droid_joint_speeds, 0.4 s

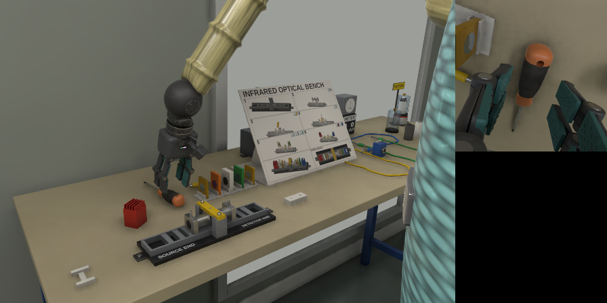R joints 131 36 10 111 83 30 -91, 729 -405 68, 28 -13 -95, 41 91 0, 52. Torso joints 777. Camera 213 299 433, 43 -85 -32, -89 -45 0

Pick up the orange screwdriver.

[-0.05, 0.00, 0.00, -0.02, -0.06, -0.03, 0.02, 0.53, -0.001]
